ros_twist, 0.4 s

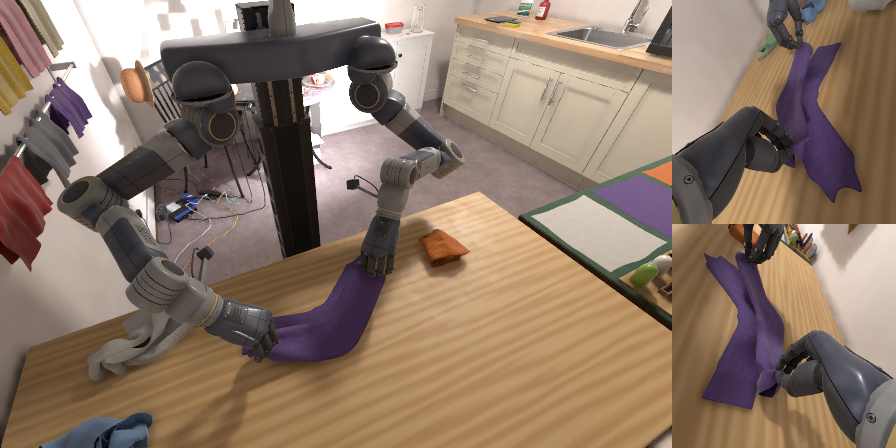R 484 -253 851, 2 3 -100, 44 90 4, 0, tips 16 42 123, 21 56 125, 4 55 124, -12 51 122, -28 53 109. L 413 42 851, 3 -3 -100, -67 74 -4, 0, tips 15 -42 123, 21 -56 125, 4 -55 124, -13 -51 122, -28 -53 109. Base. Camera 840 -225 1449, -68 29 -67, 41 91 -3

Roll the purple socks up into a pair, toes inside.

right_twist: {linear: {x: -0.067, y: 0.000, z: -0.012}, angular: {x: 0.00, y: 0.00, z: 0.00}}
right_gripper: {position: 0.001}
right_thumb: {thumb_x: 0.000, thumb_y: 0.000, thumb_z: 0.000}
right_index: {index_x: 0.000, index_y: 0.000, index_z: 0.000}
right_middle: {middle_x: 0.000, middle_y: 0.000, middle_z: 0.000}
right_ring: {ring_x: 0.000, ring_y: 0.000, ring_z: 0.000}
right_little: {little_x: 0.000, little_y: 0.000, little_z: 0.000}
left_twist: {linear: {x: -0.059, y: 0.001, z: -0.013}, angular: {x: 0.00, y: -0.01, z: -0.02}}
left_gripper: {position: 0.000}
left_thumb: {thumb_x: 0.000, thumb_y: 0.000, thumb_z: 0.000}
left_index: {index_x: -0.002, index_y: 0.002, index_z: 0.000}
left_middle: {middle_x: 0.000, middle_y: 0.000, middle_z: 0.000}
left_ring: {ring_x: 0.000, ring_y: 0.000, ring_z: 0.000}
left_little: {little_x: 0.002, little_y: 0.002, little_z: 0.000}
cmd_vel: {linear: {x: 0.000, y: 0.000}, angular: {z: 0.000}}
